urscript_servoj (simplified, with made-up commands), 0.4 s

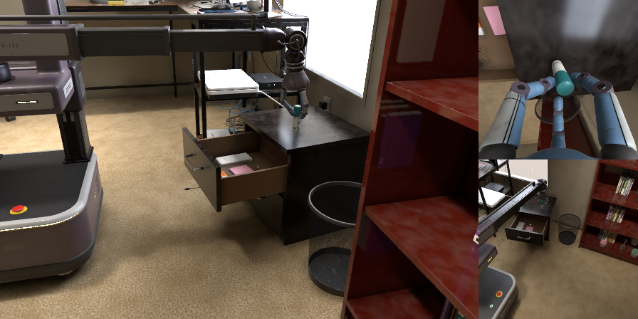R joints -83 238 267 3 -83 13, 148 970 259, -4 13 -99, 34 93 11, 34, tips 0 -13 146, 23 16 150, -29 17 147. Torso joints 252. Camera 1337 480 675, -88 21 -43, 23 97 1
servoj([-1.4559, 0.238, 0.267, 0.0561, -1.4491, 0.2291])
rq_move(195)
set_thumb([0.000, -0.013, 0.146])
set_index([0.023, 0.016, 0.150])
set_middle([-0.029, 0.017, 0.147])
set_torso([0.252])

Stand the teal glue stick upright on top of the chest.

rq_move(221)
set_thumb([0.000, -0.008, 0.144])
set_index([0.018, 0.010, 0.148])
set_torso([0.243])
